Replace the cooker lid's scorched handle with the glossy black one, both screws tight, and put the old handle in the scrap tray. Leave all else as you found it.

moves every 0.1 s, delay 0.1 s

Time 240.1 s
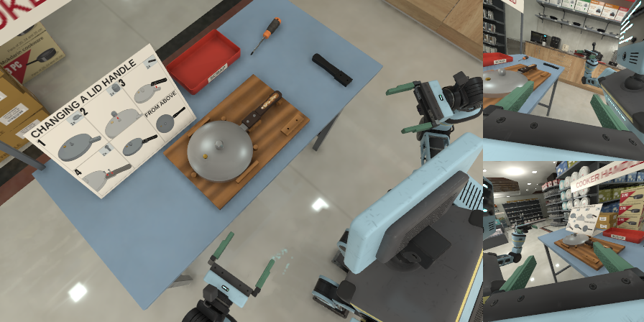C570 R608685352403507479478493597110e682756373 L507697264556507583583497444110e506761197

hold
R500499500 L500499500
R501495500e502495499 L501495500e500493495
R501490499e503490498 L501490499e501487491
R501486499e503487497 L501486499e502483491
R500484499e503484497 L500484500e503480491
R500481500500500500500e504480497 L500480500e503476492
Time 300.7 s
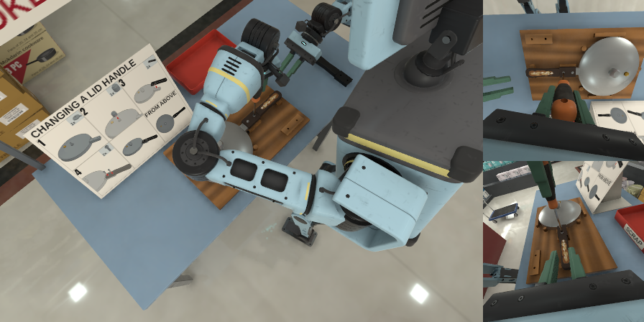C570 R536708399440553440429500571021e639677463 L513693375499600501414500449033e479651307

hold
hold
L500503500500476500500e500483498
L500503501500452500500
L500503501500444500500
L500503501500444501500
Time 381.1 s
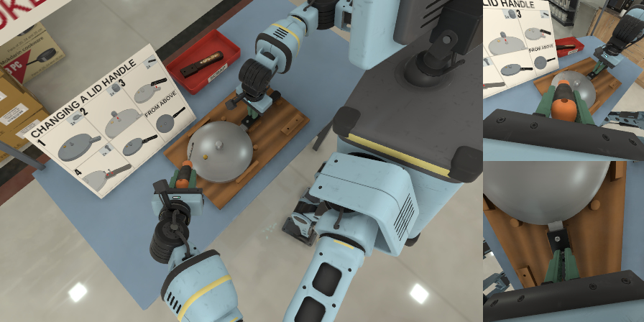C570 R512728376500600500428500569008e564669432 L464687311501553585600499500033e515642209

R499501499
hold
hold
R499501499
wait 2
R499502498
R499503498
R500500500500500500500
R499500499
hold
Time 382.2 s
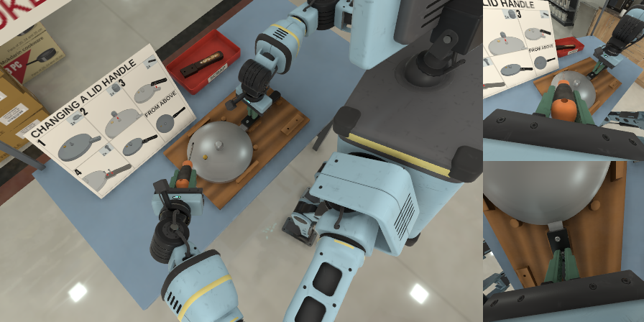C570 R512728376500600500428500569008e563669432 L465687311501553585600499500033e515642209

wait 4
R499501499
R500501500
R501501501
R501501502
R502501502
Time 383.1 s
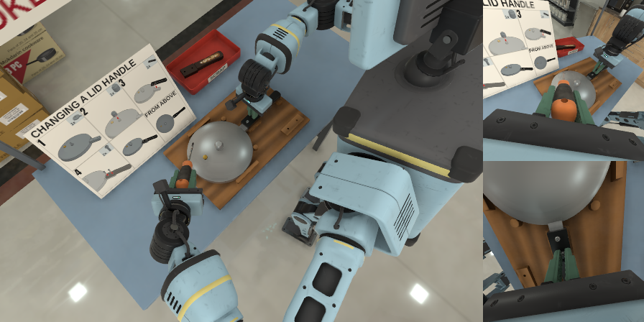C570 R512728376500600500428500569008e564669432 L464687311501553585600499500033e515642209

hold
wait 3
R500502501
R500503501
R500500500
hold
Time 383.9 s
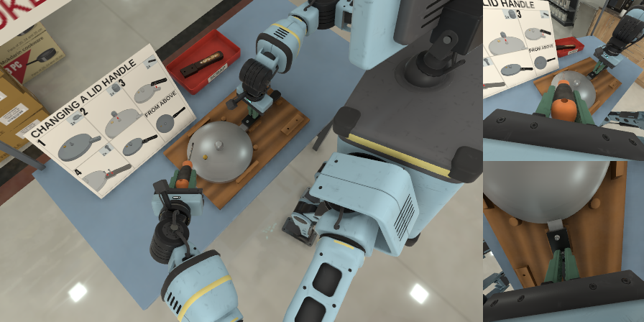C570 R512729376500600500428500569008e564669433 L465687311501553585600500500033e515642209

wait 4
R500500501
hold
R501500501
hold
R501500502
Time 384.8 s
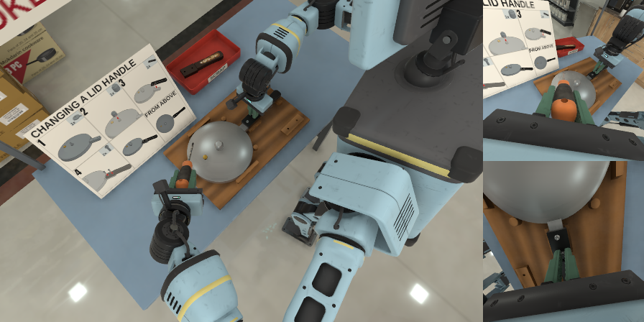C570 R512729376500600500428500569008e564669433 L464687311501553585600499500033e515642209

hold
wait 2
R501501501
R501502501
R501504501
R500500500500500500500
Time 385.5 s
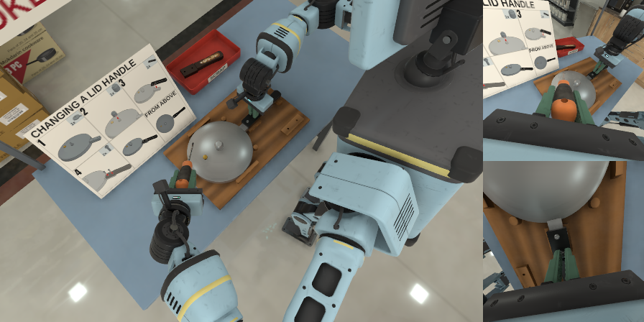C570 R513729376500600500428500569008e564669433 L464687311501553585600499500033e515642209

R500499501
hold
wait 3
R500500500
R500500499
R499500498
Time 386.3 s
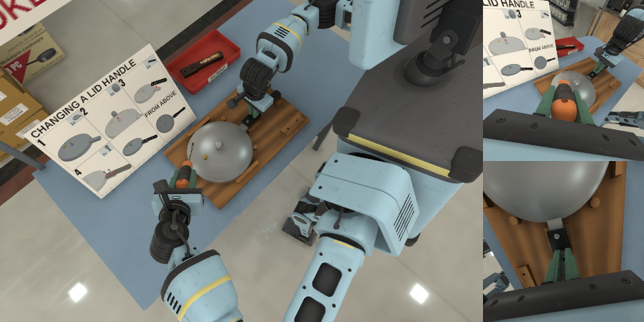C570 R513728377500600500428500569008e564669433 L464687311501553585600499500033e515642209

R499500498
R499500498
hold
hold
hold
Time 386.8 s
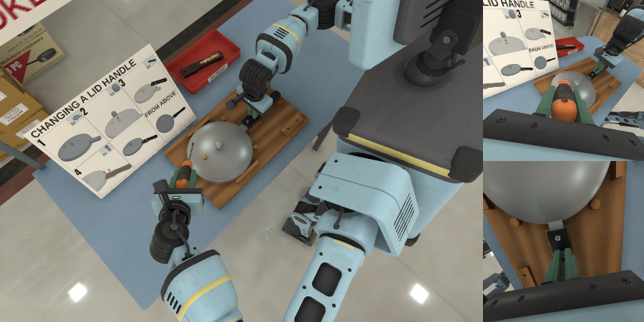C570 R512728376500600500428500569008e564669433 L464687311501553585600499500033e515642209

hold
hold
hold
R500500499500500500512
hold
R500500500
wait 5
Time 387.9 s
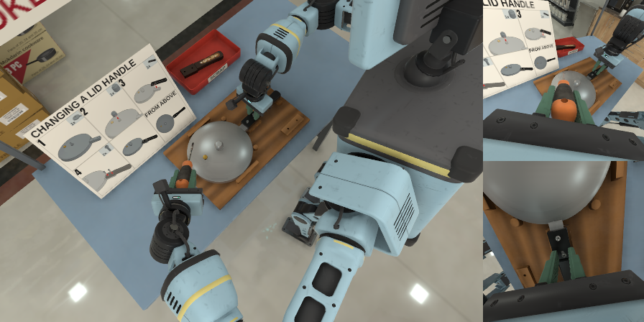C570 R512728376500600500428500569020e564669432 L464687311501553585600499500033e515642209

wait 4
R500500500500503500500
R500501500500507500500
R500501500500512500500
R501500499500517500500
R501500499500522500500
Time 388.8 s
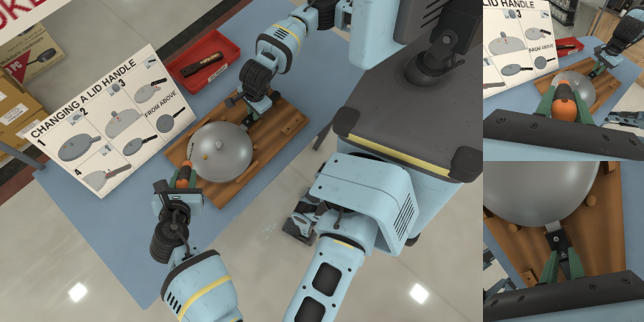C570 R512729376500600500438500579020e564670432 L464687311501553585600499500033e515642209

R501500499500525500500
R500501500500523500500
R501501500500520500500
R501500500500514500500
R501500500500508500500
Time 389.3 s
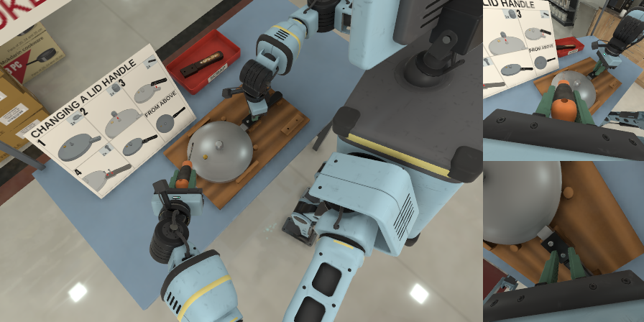C570 R512729375500600500475500597020e564672432 L464687311501553585600499500033e515642209

R501500500500504500500
hold
R501500499500500499500
hold
hold
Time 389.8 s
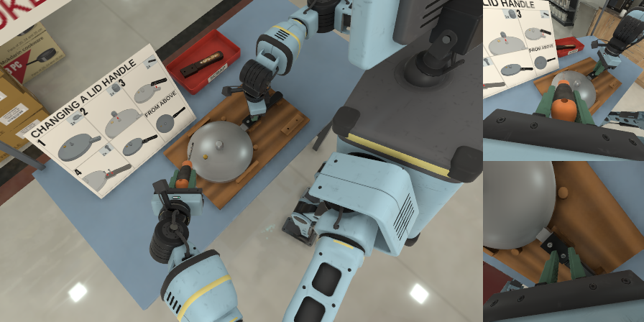C570 R512729375500600500481500598020e564672432 L464687311501553585600499500033e515642209

R501500500
hold
R500496500 L501499501500500499500
R501492501499498500500 L502498504500500497500
R504487504495495502500 L506496512500500491500
R507484508490492503500 L512493522500499484500
R512482512484488506500 L518490534498499476500
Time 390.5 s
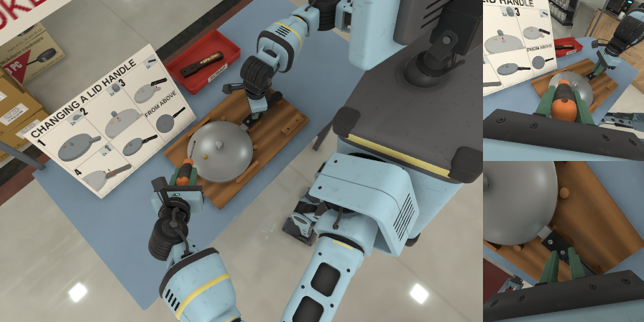C570 R513725376499600497478503597020e566671434 L466686313504553585600493500033e513643210

R517481516480485509500 L523489543496499470500
R519482519480484513500 L527488546492499469500
R519483519480484517500 L529488545488499470500
R519485519482486519500 L530490543484499472500e463524543
R519487520484489521500 L531493542480498474500e464516549
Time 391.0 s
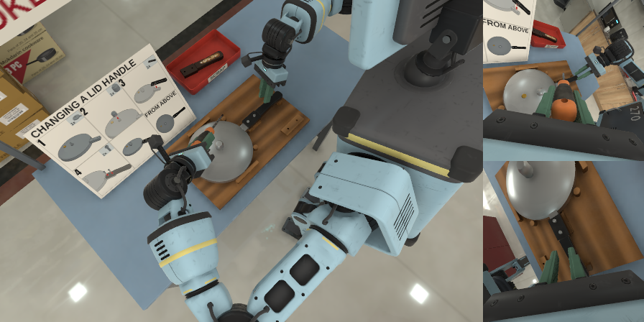C570 R522715384484591461449526582020e590675454 L479681335531554578582443506033e497658224

R518489521487492524500 L532495539475495478500
R517491522490495526500 L532496537471493482500
R516493520493497524500 L530498533468489488500
R513495518495499521500 L528501529465486494500
R510497514497500517500 L524503525465481499500
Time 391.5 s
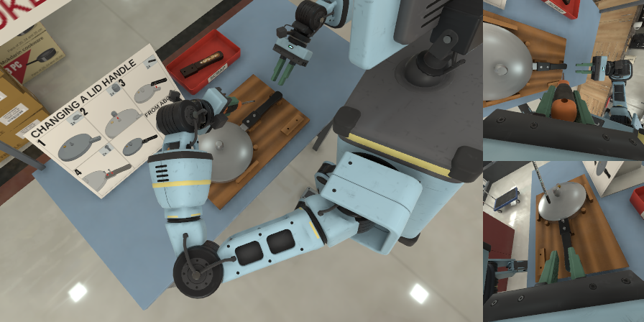C570 R532709395455566440428513568020e625680462 L497678356547572551554430548033e479660255

R507499510498501512500 L519504522465476505500
R505499506499501508500 L514505518467473511500
L507507514472471517500
L502509510478472519500e506468545
L500509506485478516500
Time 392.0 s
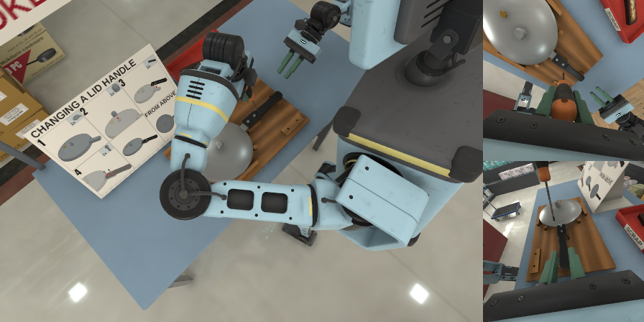C570 R536708400442553439428500569020e639680462 L506681368520597513523482596033e475644288

L499510503492485511500
L499510501497492505500
L500508500499498502500
L500506500
L500504500
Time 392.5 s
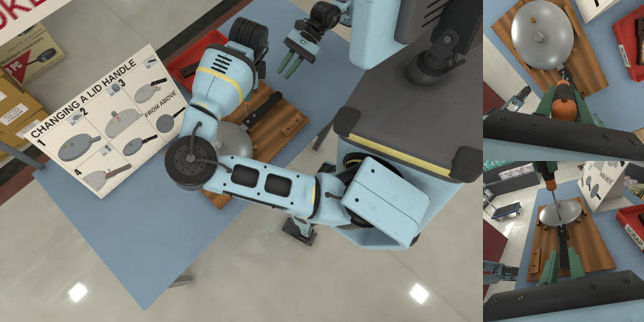C570 R536708400442553439428500569020e639680462 L506687370500600500500500600033e477638299

L500502500500500499500
hold
hold
L503505500500487500500
L504511499500476501500
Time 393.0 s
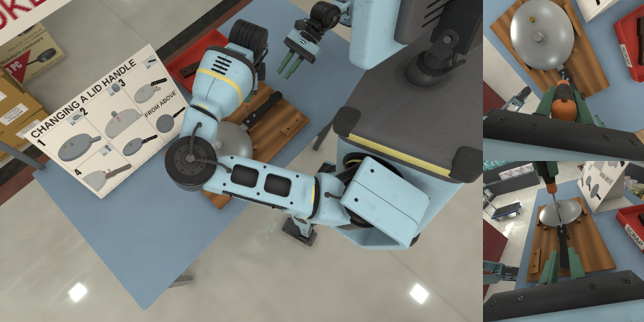C570 R536708400442553439428500569020e639680462 L506688370501600500501500600033e477639299

L503509499500483501500
hold
L500503500
L500506500500501499500
L500505500499508499500
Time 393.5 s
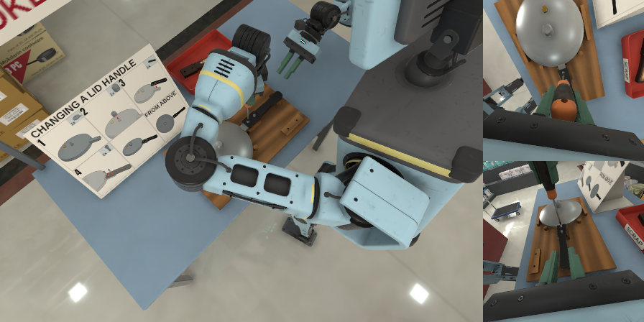C570 R536708400442553439428500569020e639680462 L507691370500600500477500597033e477640299

L500503500499515500500
L500503500500518500500
L500502500500517500500
L500502500500510500500
hold
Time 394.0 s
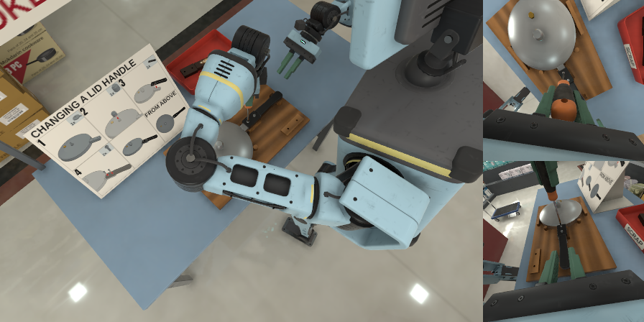C570 R536708400442553439428500569020e639680462 L507692370500600500502500600033e477642299

L500502500500501499500
hold
hold
L501502500500525500500
L501503501500549500500e500502501
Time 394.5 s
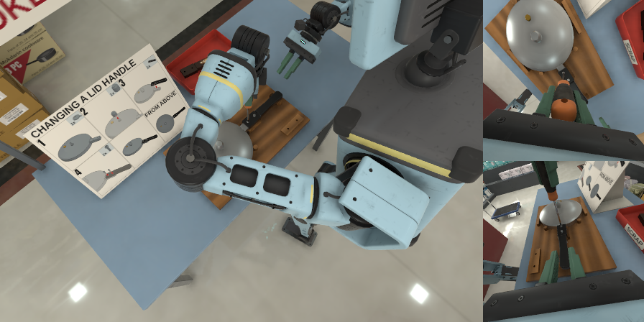C570 R536708400442553439428500569020e639680462 L507692370500600500505500600033e477642299

L500503501500557499500
L500503501500559499500
L501503501500559499500
L501503501500558499500
L501503501500558499500
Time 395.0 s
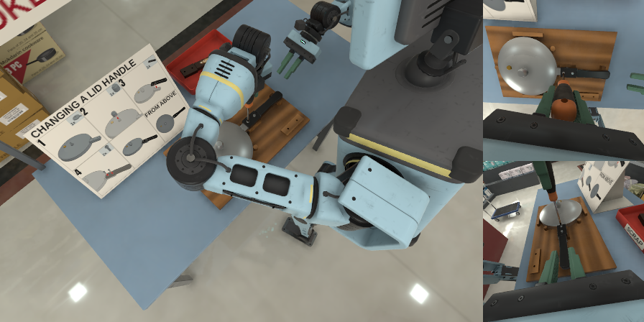C570 R536708400442553439428500569020e639680462 L507692370499600499588501547033e477643300

L502503500501559498500
L502503500501559498500e499503498
L502503500500558498500
L502503500500558498500
L502503500500559498500
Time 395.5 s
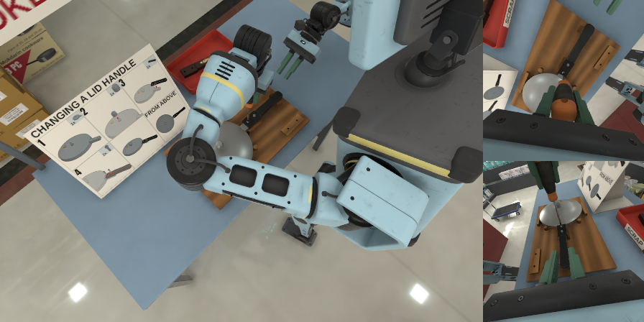C570 R536708400442553439428501569020e639680462 L508692370499600500582501443033e477645301

L502503500500559498500
L502503499500559498500
L501503499500559498500
L501503499500558497500e500503499
L501503499499558498500
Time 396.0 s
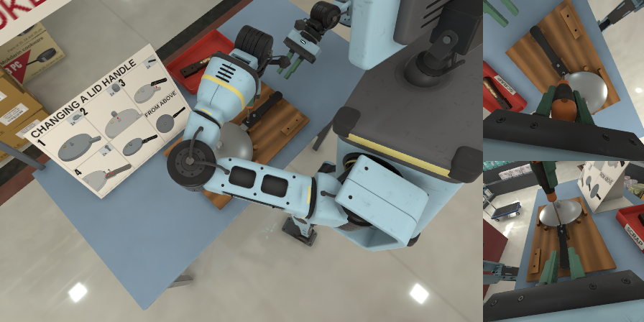C570 R536708400442553439428500569020e639680462 L508692370498600500485500401033e477647301

L501503499499558498500
L501503499499559498500
L500503499499559498500
L500503499499558498500
L500502499499554498500e500502498
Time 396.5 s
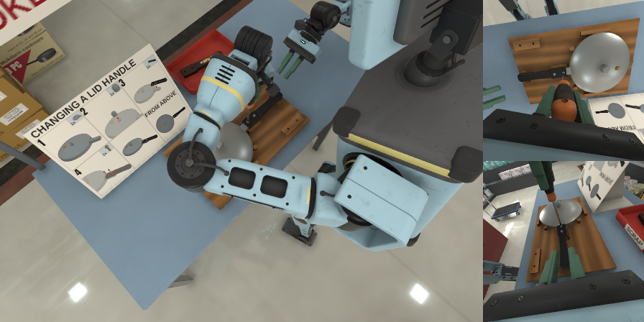C570 R536708400442553439428500569020e639680462 L508692369499600500405499469033e477649300

L500499499
L501496499500498499500
L502496500500470499500
L501497500500452499500
L501499500499445500500
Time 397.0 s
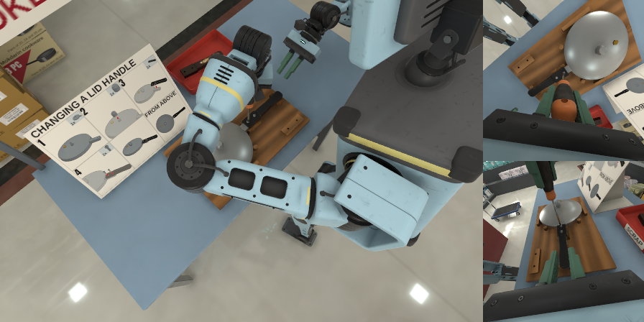C570 R536708400442553439428500569020e639680462 L508691369500600500400500495033e477648300

L500500501500443500500e500494501
L500500501500443500500
L500499501500443500500
L501500501500443501500
L501501501500444501500
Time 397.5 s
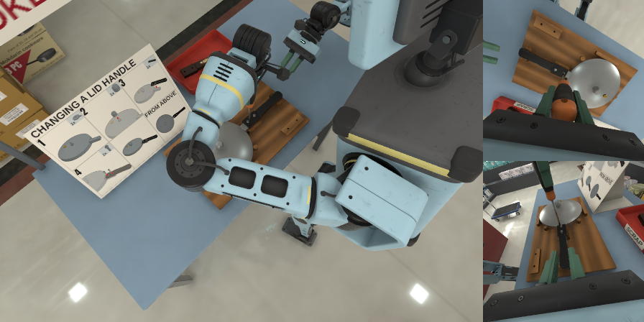C570 R536708400442553439428500569020e639680462 L508691370501600500458500409033e477646300

L500500501500443501500
L499499501500443500500e500494499
L499500501500443500500
L499500501500443501500
L499500500500443501500
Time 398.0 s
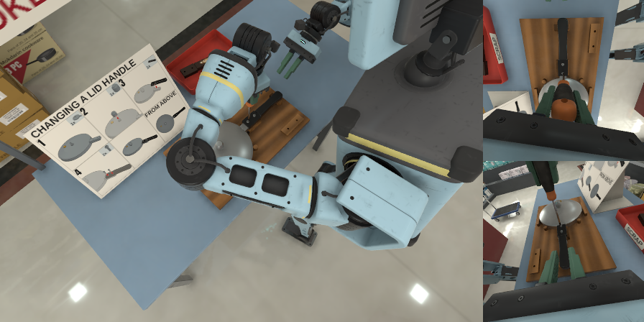C570 R536708400442553439428500569020e639680462 L508691370500600500561500421033e477644300

L499500500501443501500
L499500500501443500500e500494498
L499500500500443500500
L499499500500443500500
L499500499500443501500
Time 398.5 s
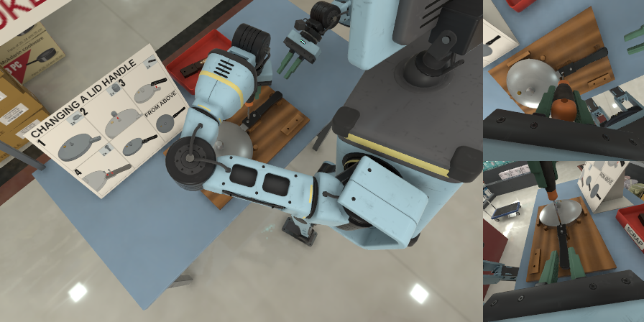C570 R536708400442553439428500569020e639680462 L507691370500600500598500518033e477642300

L499500499500443501500
L500500499500444500500e501493499
L500499499500443500500
L500500499500447500500
L500504499500467500500
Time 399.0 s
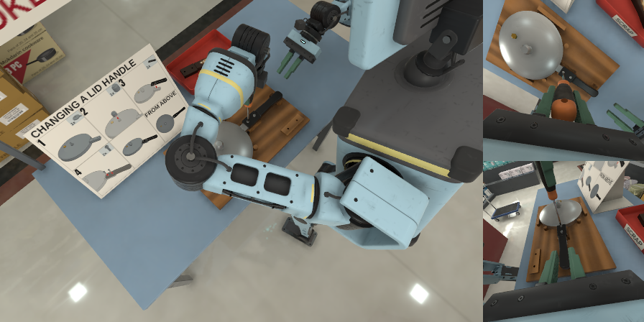C570 R536708400442553439428500569020e639680462 L507691370500600500529500596033e477639299

L500506500
L500505500
hold
hold
L500503501499523499500
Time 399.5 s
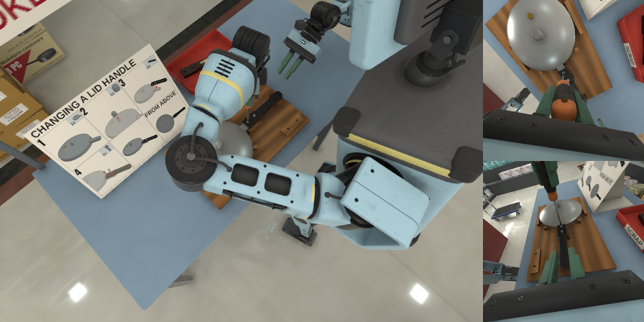C570 R536708400442553439428500569020e639680462 L507692370500600500501500600033e477639299

L499503501499547499500
L499503501500557499500
L500503501500559499500e500505501
L501503501500559499500
L501503501500559499500
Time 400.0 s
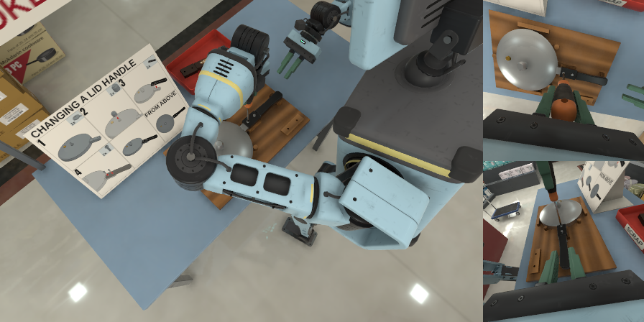C570 R536708400442553439428500569020e639680462 L507692370500600499579500562033e477642300

L501503501500559499500
L501503500500559499500
L501503500500560499500e499503499
L501503500500560499500
L501503500500560499500
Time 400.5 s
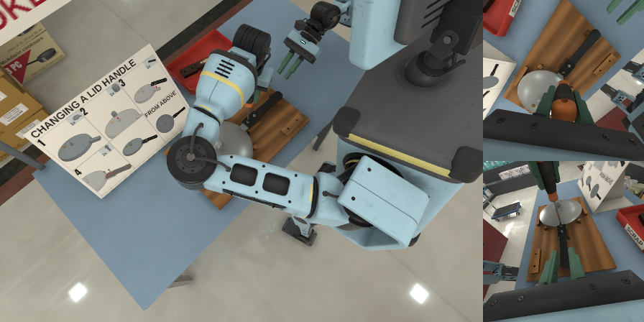C570 R536708400442553439428501569020e639680462 L507692370499600499590500456033e477643301

L501503500500559499500
L501503499500559499500
L501503499500560499500e499503497
L500503499500559499500
L500504499500557499500
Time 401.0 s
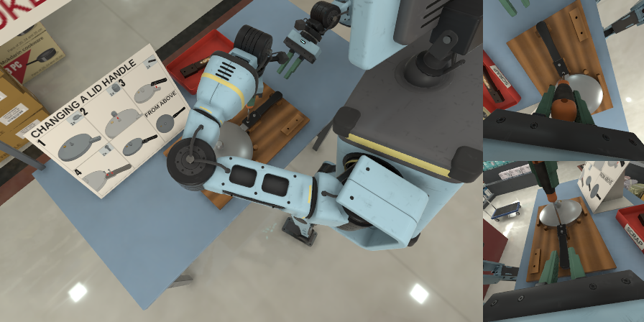C570 R536708400442553439428500569020e639680462 L508693370499600500500500400033e477645301

L500504499500556499500
L500504500500557499500
L499504500500557499500
L499504500500556498500e499503498
L499504500500556499500e499502498
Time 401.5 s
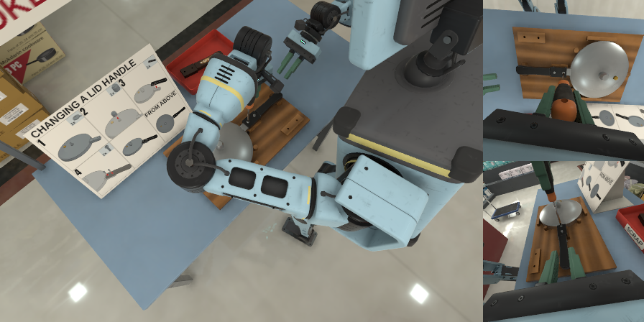C570 R536708400442553439428500569020e639680462 L507693369499600500413500451033e477647300

L500504500500557499500e500504498
L500502500500541499500
L500498500500513499500
L501496500500484499500
L501496500500460500500
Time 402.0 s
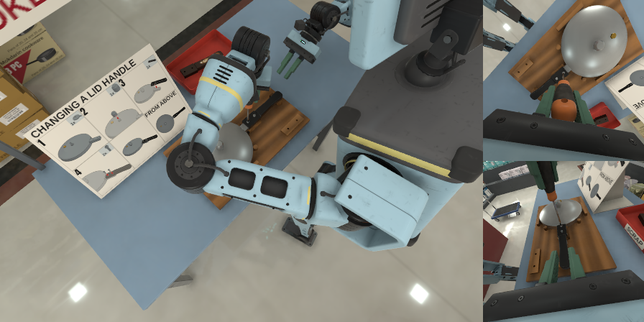C570 R536708400442553439428501569020e639680462 L507692369500600500401500510033e477648299

L501499500500447501500
L501500501500444500500
L501500501500443500500e500495500
L500500501500443500500
L500500501500443501500
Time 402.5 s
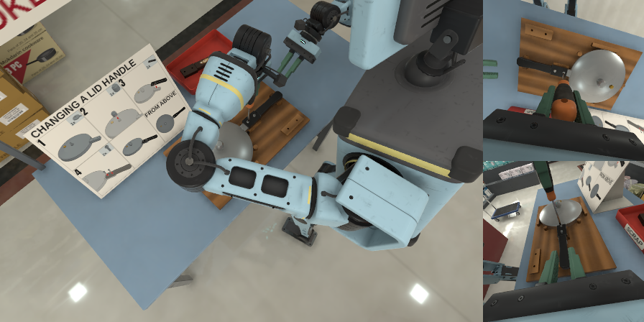C570 R536708400442553439428500569020e639680462 L508692370500600500438500421033e477646300

L500500501500442501500
L500500501500443501500
L500500501501444500500e500494500
L500500501501444500500
L499500500500443500500
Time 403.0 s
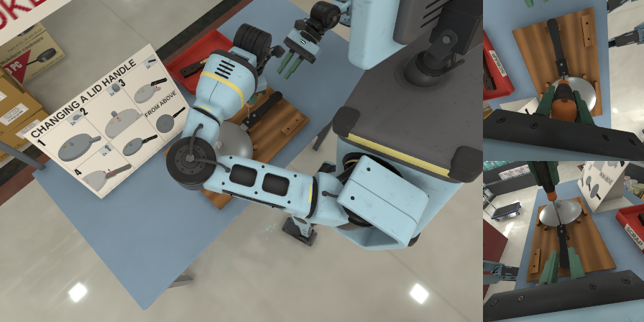C570 R536708400442553439428501569020e639680462 L508692370500600500542500409033e477644300

L499499500500443501500
L499500500500443501500
L499500500500443500500e501494499
L499500500500443500500
L499500500500443501500
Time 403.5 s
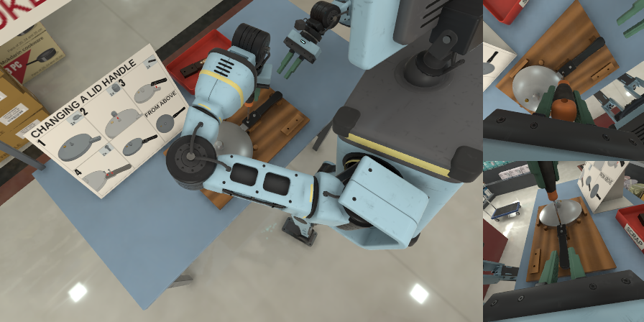C570 R536708400442553439428500569020e639680462 L507691370500600499600500496033e477642300

L499501499500443500500
L499499499500443500500
L500499499500443501500e501492499
L500500500500443501500
L500500499500443500500
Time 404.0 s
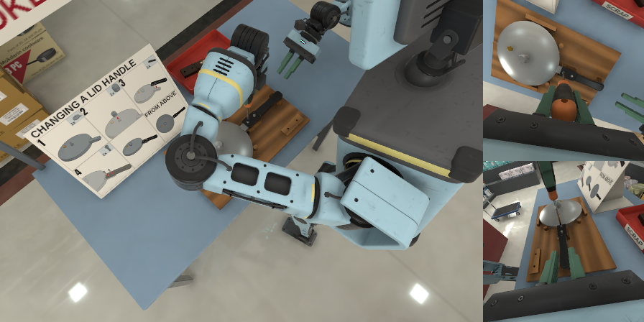C570 R536708400442553439428500569020e639680462 L507692370500600500549500587033e477639299

L500502499500456500500
L500505500500480500500
L500506500500495500500
hold
hold
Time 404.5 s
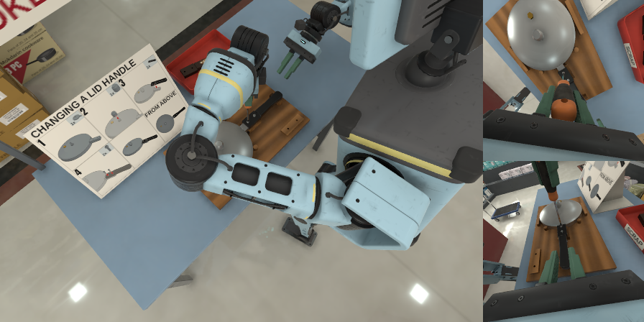C570 R536708400442553439428500569020e639680462 L507692370501600500500500600033e477638299

hold
L500504500500526500500
L500504501500550499500e500504503
L500503501500558499500e500503502
L501503501500560499500
L501503501500560500500
